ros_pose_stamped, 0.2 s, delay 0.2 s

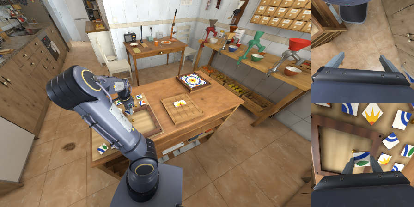R 261 -498 94, 0 1 -100, 81 -58 0, 48. L 406 184 323, 0 0 -100, 0 100 0, 110. Base. Head -79 47. Camera -12 -79 666, 13 -67 -73, -98 -20 0
right_pose: {position: {x: 0.2613, y: -0.4976, z: 0.0938}, orientation: {x: -0.889, y: -0.457, z: -0.002, w: 0.004}}
right_gripper: {position: 0.0479}
left_pose: {position: {x: 0.4056, y: 0.1840, z: 0.3233}, orientation: {x: 0.000, y: -1.000, z: 0.000, w: 0.001}}
left_gripper: {position: 0.1100}
base: {forward: 0.0000, left: 0.0000, turn_left: 0.000}
head: {pan: -1.373, tilt: 0.820}

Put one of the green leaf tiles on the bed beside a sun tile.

right_pose: {position: {x: 0.1587, y: -0.5578, z: 0.0935}, orientation: {x: -0.908, y: -0.419, z: 0.001, w: 0.003}}
right_gripper: {position: 0.0388}
base: {forward: -0.0001, left: 0.0000, turn_left: 0.000}
